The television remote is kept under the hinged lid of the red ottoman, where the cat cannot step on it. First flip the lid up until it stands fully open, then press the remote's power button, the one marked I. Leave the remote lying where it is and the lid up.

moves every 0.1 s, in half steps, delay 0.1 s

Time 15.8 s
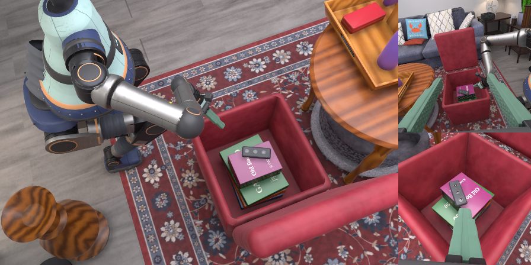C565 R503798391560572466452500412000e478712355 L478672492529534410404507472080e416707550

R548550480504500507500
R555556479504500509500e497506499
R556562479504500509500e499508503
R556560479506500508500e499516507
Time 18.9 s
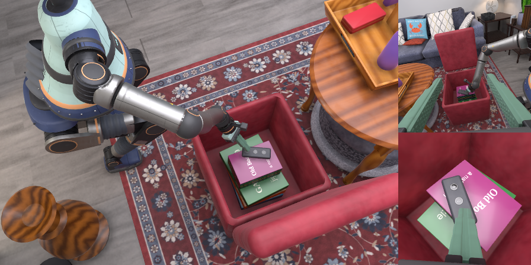C565 R528832380551581471451500413000e477725361 L478672492529534410404507472080e415707550

hold
R496466502500500500540
R491430504500500500540
R489402505500500500540e505434457
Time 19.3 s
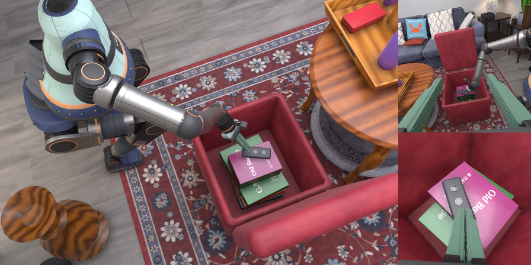C565 R527824380552581471451500413010e477721357 L478672492529534410404507472080e415707550

R486396507500500500540e501434457
R486392507500500500540e496434457
R484390508498500501540
R483390506498500501540
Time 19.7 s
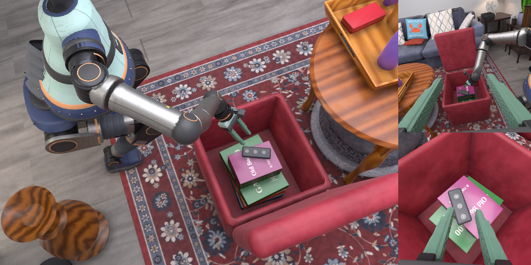C565 R524802382551581471451500413046e476707348 L478672492529534410404507472080e416707550

R486396507500500500534
R489412505
R491432504498500501500e492468484
R494464501e499480494
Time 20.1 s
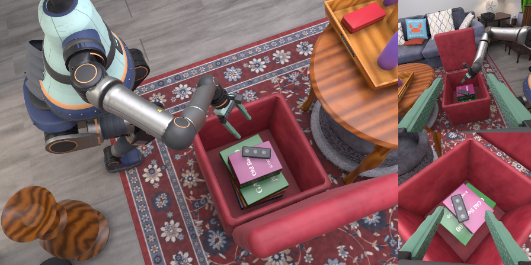C565 R522783384552581471451500413080e473699342 L478672492529534410404507472080e416707550

Re500492500
hold
hold
hold
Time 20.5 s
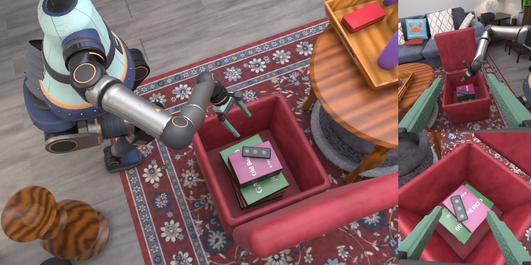C565 R521781384551581471451500413080e473698342 L478672492529534410404507472080e415707550

hold
hold
hold
hold
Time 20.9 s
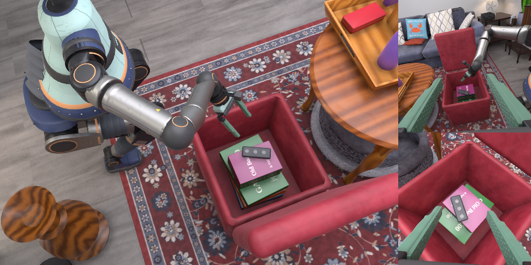C565 R521781384551581471451500413080e473698342 L478672492529534410404507472080e415707550

hold
hold
hold
hold
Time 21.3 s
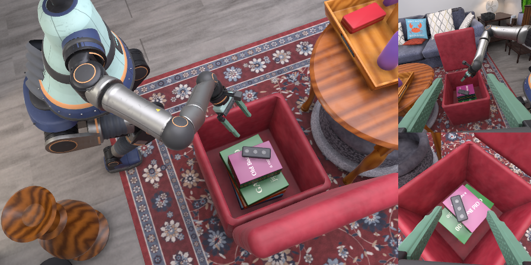C565 R521781384551581471451500413080e473698342 L478672492529534410404507472080e415707550

done
